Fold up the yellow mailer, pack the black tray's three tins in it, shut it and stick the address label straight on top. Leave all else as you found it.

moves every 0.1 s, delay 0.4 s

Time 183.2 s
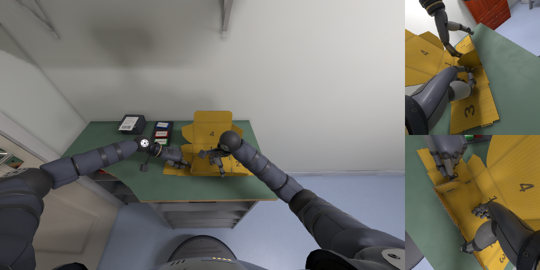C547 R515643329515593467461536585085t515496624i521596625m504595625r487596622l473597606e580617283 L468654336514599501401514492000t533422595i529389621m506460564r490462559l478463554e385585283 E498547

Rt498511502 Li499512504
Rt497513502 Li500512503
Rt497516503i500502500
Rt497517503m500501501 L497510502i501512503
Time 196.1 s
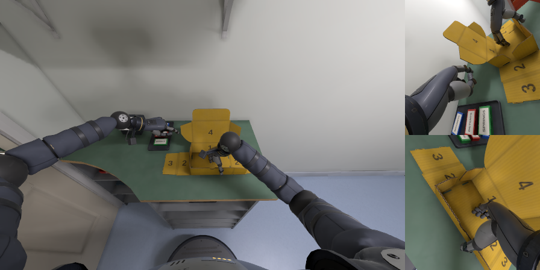C547 R514645332512595472460531586083t515498624i521596625m504596625r487596622l473597606e581617282 L452629369518595524410526466000t533422595i529391621m506460564r490462559l478463554e382572286 E498547

Rm499511500 L502500490
L500500491
L500499491
L500499491i501500499
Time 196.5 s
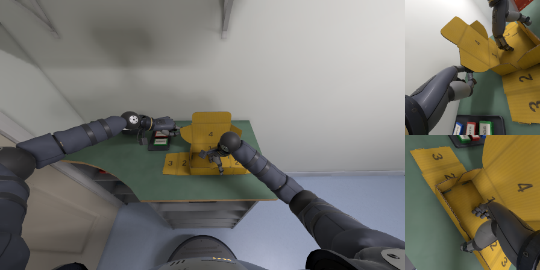C547 R514645332512595472460531586083t515498624i521596625m504596625r487596622l473597606e581618282 L461628366518595525410526465000t533422595i529391621m506460564r490462559l478463554e383570288 E498547

Ri500496500 L501499491i501499499
Rm500512500 L500500492
L500500493
Rm499512500 L500501499
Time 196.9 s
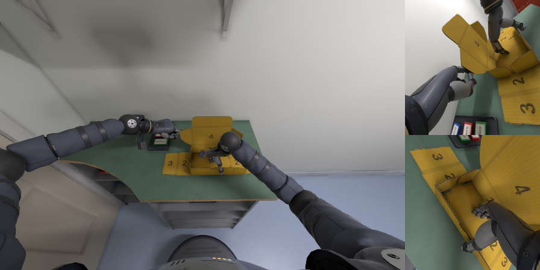C547 R514645332512595472460531586083t515498624i521596625m504596625r487596622l473597606e581618282 L462627361518595525410526465000t533422595i528391622m506460564r490462559l478463554e381568285 E498547

Ri499496501 L499501506
Rt500500501 L498502510
Rm499513500 L497502511
L495502511
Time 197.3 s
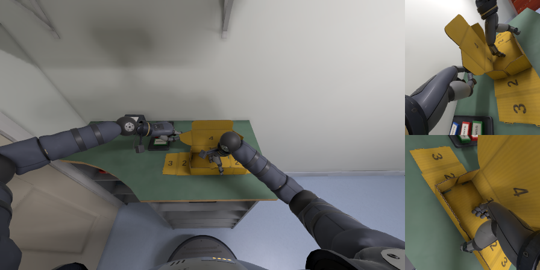C547 R514645332513595472460531586083t515498624i521596625m504595625r487596622l473597606e581617282 L462626357518595525410526465000t533422595i529390621m506460564r490462559l478463554e378567283 E498547

L490502512
Rt501503500i499495501 L483503512
L477503509
L473505493497503500500e490501487
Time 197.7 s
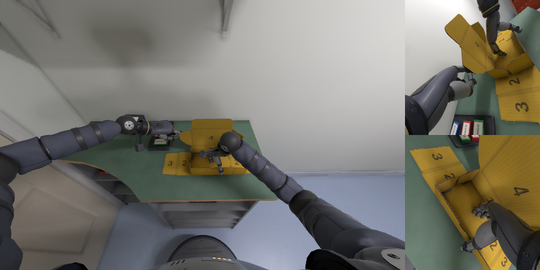C547 R514645332513595472460531586085t515496625i521596625m504595625r487596622l473597606e581617282 L460626359518595525410526465000t533422595i529390621m506460564r490462559l478463554e379568284 E498547

Rt500502499m499513500 L472508475494506500500e484500478
L473513466492505502500e483497476
L474520464489502506500
L476529467486496512500
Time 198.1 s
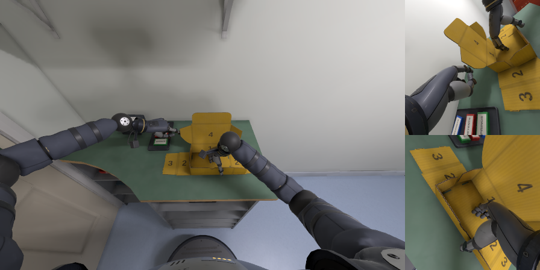C547 R514645332513595472460531586083t515497625i521596625m504595625r487596622l473597606e580617282 L453626363518595525410526465000t533422595i529390621m506460564r490462559l478463554e378570282 E498547

L477534472485491516500
Rt499500501m499514500 L479534480487491518500
L481529488490494517500
Rt499500501 L489517496495497511500
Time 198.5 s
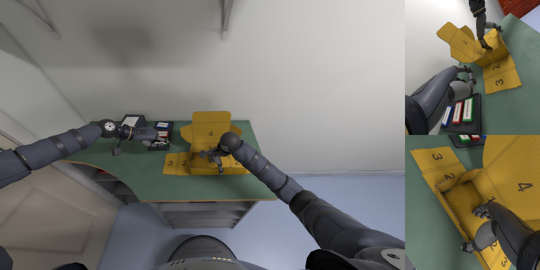C547 R515645333513595472460531586082t516499624i521596625m504595625r487596622l473597606e581618282 L442632349516598513407519468000t533422595i529390621m506460564r490462559l478463554e372569273 E498547

Ri500494501 L496506500
hold
hold
hold
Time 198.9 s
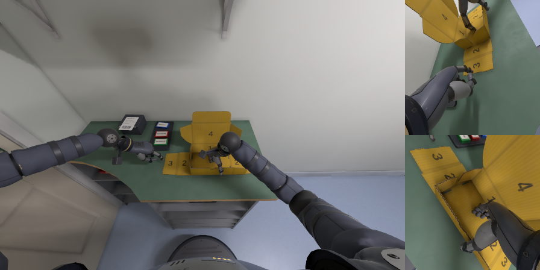C547 R514645332512595472460531586083t515498624i521596625m504596625r487596622l473597606e581618282 L432644338494600497410493457000t533422595i529390621m506460564r490462559l478463554e371566272 E498547

L503506502
Rm498514499 L505510501
L506508501
L507504502e503497506
L508502502e503497506
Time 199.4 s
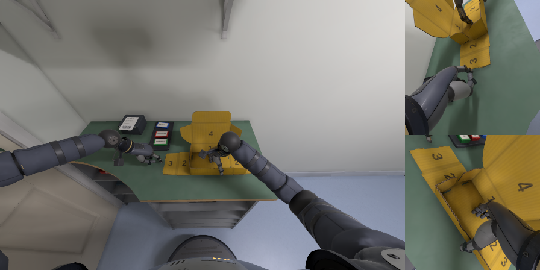C547 R514645332513595472460531586084t515497625i521596625m504595625r487596622l473597606e581617282 L430647337487599494411486456000t533422595i529390621m506460564r490462559l478463554e371566273 E498547

Rt500502499 L507502502
Rm498515499 L505502502
Ri500493501
Rt499501500
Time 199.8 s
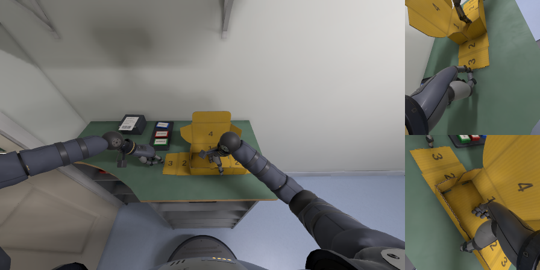C547 R514645332513595472460531586084t515497625i521596625m504596625r487596622l473597606e581617282 L432649337487599494411486456000t533422595i529390621m506460564r490462559l478463554e372566274 E498547

Li501495498
Li501494498
Rt499500501
L503503501499500500500i502493498
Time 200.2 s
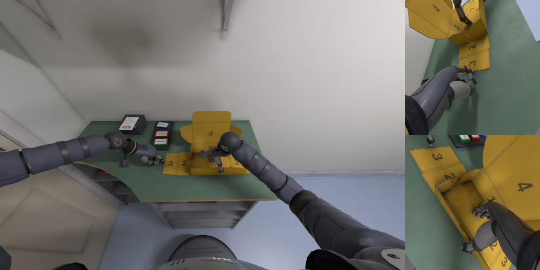C547 R515645332513595472460531586082t515499624i521596625m504596625r487596622l473597606e581618282 L433649337488599495411487456000t533422595i528394623m506460564r490462559l478463554e373566275 E498547

L503506501499500494500i502492497
Rm499515499 L503509501500500488500i502491497
Rt500502500 L502510501501501486500
L503509501501501485500i504489496
L503508502501500485500i505487495
Ri500496501 L503507502501500484500i505486494
Rt500502501 L504505501502501483500i505485493
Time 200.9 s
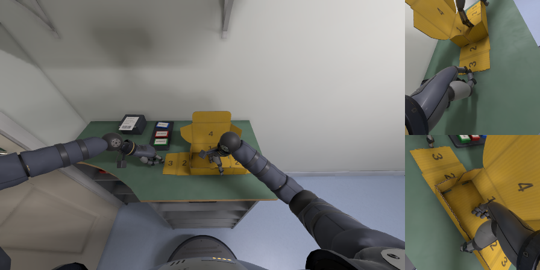C547 R515645332513595472461531586083t514497624i521595626m504596625r487596622l473597606e581618282 L434650337497600495411495455000t533422595i527396623m506460564r490462559l478463554e372568273 E498547

Ri500497501 L506503501502501482500i505484493
L508500502502501482500i505485494
Rt501502500 L510497502502501483500i505485493
Ri501498500 L512493502501501488500i505484493
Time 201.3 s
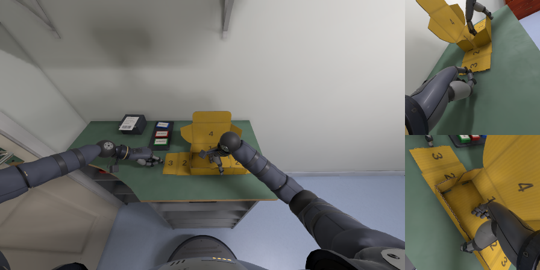C547 R515645332513595472461531586082t515498624i521594626m504596625r487596622l473597606e581617282 L434653337516599497411513455000t533422595i527396624m506460564r490462559l478463554e371576267 E498547

Ri501499500 L509491503i503492496
Rm499514500 L505494503i501494496
Ri500499500 Li500497498
L501500502i499498499
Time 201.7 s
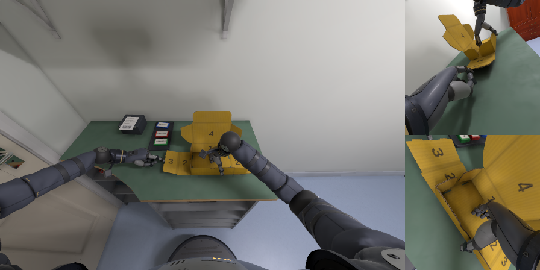C547 R515645333513595472461531587082t515498625i521594626m504597625r487596622l473597606e581617282 L436652337544590500419540457000t533422595i531386620m506460564r490462559l478463554e373584264 E498547

Ri500499500 Li498500500
Ri500501500m499513500 Li498501501
L501502502i498502501
L506504502i498503501e503508498
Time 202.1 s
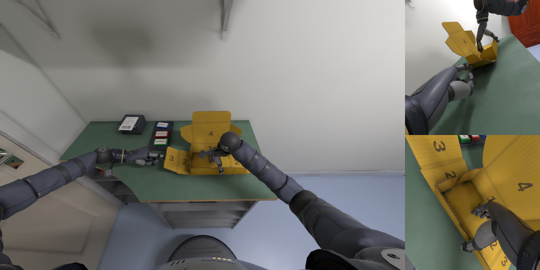C547 R515645332513595472461531586082t516498624i521594626m504597625r487596622l473597606e581617282 L438650337547588501420543457000t533422595i533379616m506460564r490462559l478463554e372584263 E498547

Rt499500500m499513501 L512508503i499504502e506513499
L516513502i499503502e507513502
Ri500502499 L517515502499500501500i500503502
Rm499512501 L518514502i499505502
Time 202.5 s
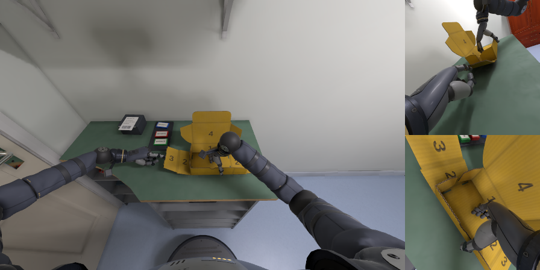C547 R515645332513595472461531586082t516498624i521594626m504597625r487596622l473597606e581617282 L438649337547588501420543457000t533422595i530381617m506460564r490462559l478463554e372584263 E498547

L520511503i500505502
Ri500501500 L520505503501500496500i500505502
L521498502501500491500
L521492502502500488500e511520494
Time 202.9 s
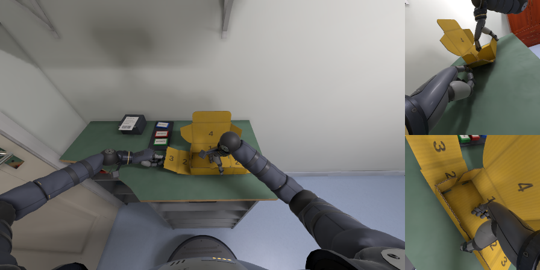C547 R515645332513595472461531587082t515498624i521594626m504597625r487596622l473597606e581617282 L444654337547588500420543457000t533422595i529386620m506460564r490462559l478463554e375589264 E498547

L521489504503502487500e514523494
L522489506506505489500i501500500e518523499
L523491509509508491500i501499499e521522505
L523492511512510494500e523519510
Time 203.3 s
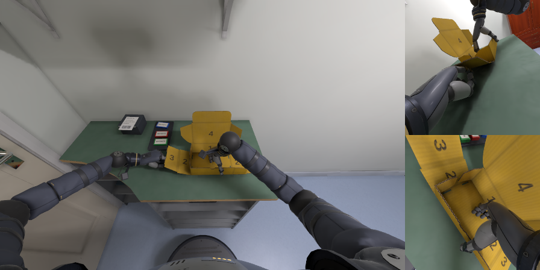C547 R515645332513595472461531587084t515497624i521596625m504596625r487596622l473597606e581617282 L453655337553585501423548457000t533422595i528393623m506460564r490462559l478463554e378594265 E498547

Ri500500501 L522492511513510497500i501496499
Rt499502501 L519486510512510499500i501495498
L515481509510508500500i501494498
L515481507506505501500i501494498
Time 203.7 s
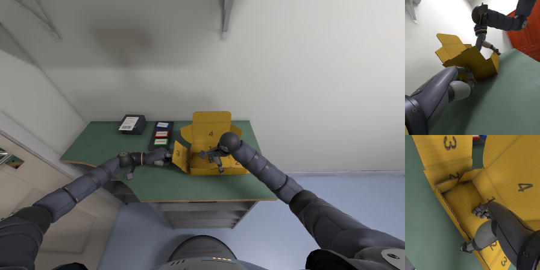C547 R515646333513595472461531587084t515497624i521596625m504596625r487596622l473597606e581618282 L461651339565576504430562465000t533422595i528396624m506460564r490462559l478463554e386604265 E498547

L518482504i501490497
Rt500503500i500500499m499512500 L515487503i502483495
Li503476493
R503514497
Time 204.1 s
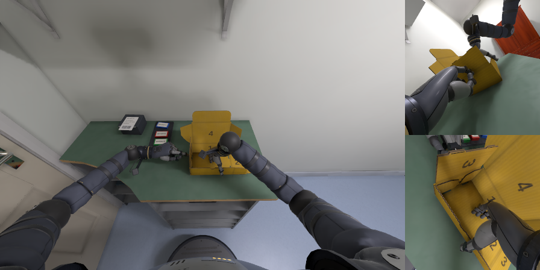C547 R515645332513595472461531587084t515497625i521596626m504596626r487596622l473597606e581617282 L470644343569572508429569490000t533422595i528398623m506460564r490462559l478463554e392607270 E498547

Rt500502500 L502503502i500493497
Rt500502500
Rm500511501
Ri501501500 Li500498499
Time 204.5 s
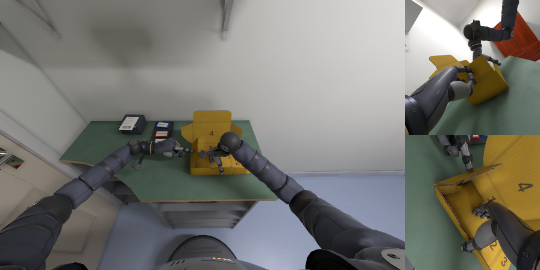C547 R515645333513595472461531587083t515498625i521595625m504597625r487596622l473597606e581617282 L474638344569572508429570493000t533422595i529389621m506460564r490462559l478463554e392606272 E498547

Rt500501500 Lt500501501i499504502
Lt499511512i496506503m500500501
Rt500501500 Lt496536527i493508504m500499504r500500502l500500501
Rt500499500m500510501 Lt490561529i490509504m501498507r500499503l501499503
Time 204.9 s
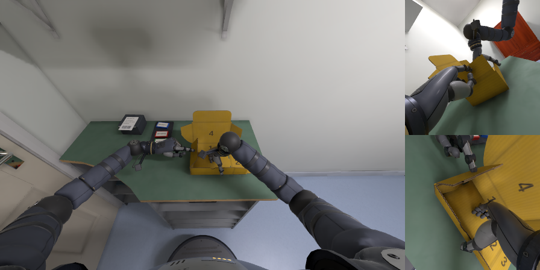C547 R515645333513595472461531587082t515499624i521595625m504597625r487596622l473597606e581617282 L475638344569572508429570493000t533422595i530383618m506460564r490462559l478463554e393606272 E498547

Lt487568518i492508504m501499506r500498506
Lt487552504m500497506l501499504
Lt491532496i497505502l500499503
Ri500502500 Lt496516496i497505502
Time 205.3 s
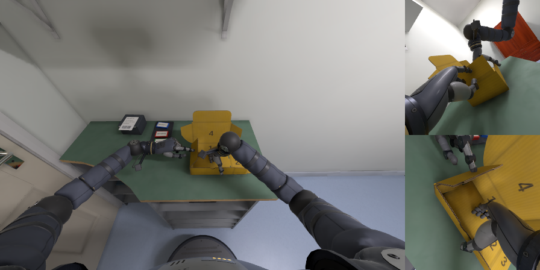C547 R515645333513595472461531587082t515499624i521595625m504597625r487596622l473597606e581617282 L475638344569572508429570493006t531444615i525387621m506460567r490462560l478463555e392606272 E498547

Li496505502r500499501
Li496505501
Ri500502500 L502502501t499498500r500500501
L504501498500500499500t499488503i499510503m500500499r500500499l501500499
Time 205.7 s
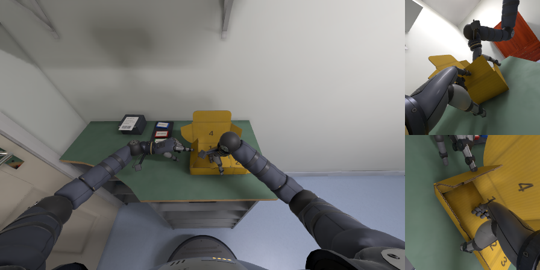C547 R515645333513595472461531587083t515498624i521595625m504597625r487596622l473597606e581617282 L475638344569572508429570493069t516508624i519391623m506457574r490460565l479461559e392606272 E498547

Rm500509501 L505501494500500498500t500477504i501520504m500500497r500500497l501500497
Rm500509502 L507500492500500497500t500499500i501501500m500500501r500500501l501500500
L507500493500501497500t500505499i501498499r500500501l500500501
Ri500503500 L508501494500501498500t500497500i501504501m501500500r500500501l500500501
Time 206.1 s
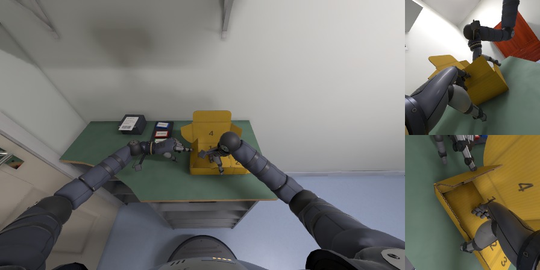C547 R515645333513595472461531587083t515498624i521595626m504597625r487596622l473597606e581617282 L475638343569572508429570493070t515512623i515397624m506456574r490460566l478461560e392606272 E498547

L508500495500501498500t501481501i502517502m500500497r500500497l500500498
L508501497t501469500i502529502
Ri500503499 L508502499500500499500t501479499i502523501m500500497r500500497l501500497
Rt500501501 L508503501500500499500t501481496i502524497m500500497r500500497l501499497
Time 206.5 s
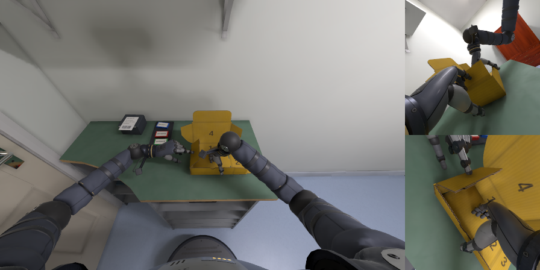C547 R515645333513595472461531587083t515498624i521595626m504596626r487596622l473597606e581617282 L477637340573568508433573493059t515504625i514403626m506456574r490460566l479461559e392608269 E498547

Rm500509501 L507504502t501490497i502517496l500500498
L507504502500501500500t500504500i501504498m500500501r500500501l500500501
L506504502t499506500i500502498m500501503r499499504l500500504
Rt500502500m500509500 L507504502499500501500t498516501i499491499m500500505r500500504e501498504
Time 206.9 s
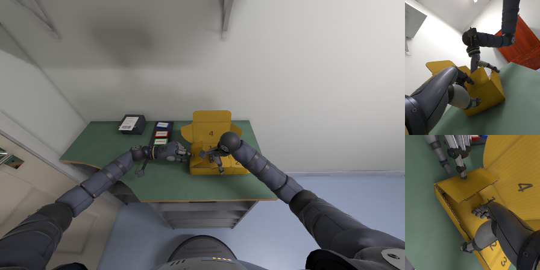C547 R515645333513595472461531587084t515498624i521596626m504596626r487596622l473597606e581617282 L480636338575566508435575493020t516475626i515423628m506456570r490460562l479461556e393609268 E498547

Ri500500499 L509503502499500502500t499507500i499496499m500500503r500500502
L509502502500500504500t499513500i499487500m500500502r500500502l500500501
Rt500502500i500499500 L508502503499500507500t500505500i500494500m500500501l500500501
Rm501509501 L506502502498500510500t500506500i500492500
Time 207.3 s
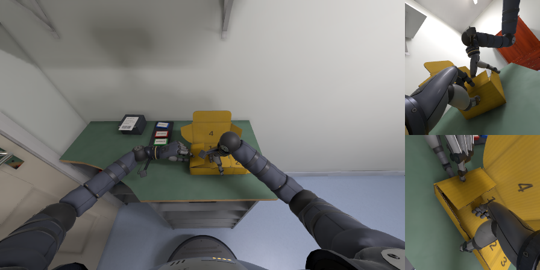C547 R515645333513595472461531587085t515497625i521597625m504596626r487596622l473597606e581617282 L482637338576565508435576494015t516474624i516430625m506457571r490460564l479461558e395610269 E498547

Ri500498501 L506501502499500513500t501500500i500499500
L506501502499500516500
Ri500498501 L506501503498500519500t500497500i500505500
Ri500497501 L505502503497500520500i501503500
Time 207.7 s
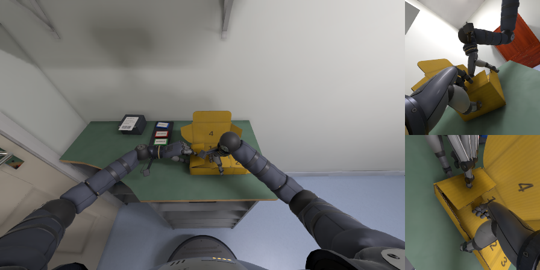C547 R515645333513595472461531587084t515498625i521598624m504596625r487596622l473597606e581617282 L485637338571570507430571493033t515486624i515418625m506457574r490460566l479461559e394608271 E498547

L505503502497500519500t500493499i501507500m500500499r500500498l500500499e498470525
Rt499501500m500508501 L504504502498500519500m500500498l500500498
Ri500496501 L502505502498500518500m500500497r500500497l500500498
L501505503498500514500
